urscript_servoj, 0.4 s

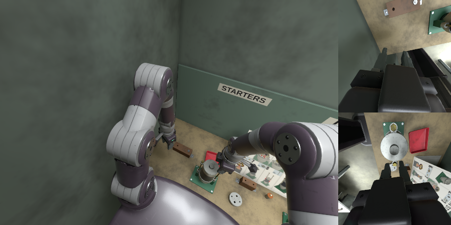R joints -24 9 38 111 1 21 -75, 336 -68 253, 1 1 -100, 99 14 1, 26. L joints 9 19 31 119 0 11 -34, 337 231 222, -1 0 -100, -43 -90 0, 42. Torso joints 904. Base. Camera 10 38 928, 57 32 -75, 48 -88 0
servoj([-0.4108, 0.1647, 0.6607, 1.9413, 0.0097, 0.3661, -1.3063]) # right
rq_move(185) # right
servoj([0.1488, 0.3247, 0.5396, 2.0836, -0.0013, 0.2004, -0.5920]) # left
rq_move(142) # left
set_torso([0.904])
set_base([0.000, 0.000, 0.0000])

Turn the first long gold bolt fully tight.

servoj([-0.3789, 0.2024, 0.6976, 1.9331, 0.0032, 0.2977, -1.4239]) # right
servoj([0.1482, 0.3254, 0.5393, 2.0826, -0.0034, 0.2011, -0.5894]) # left
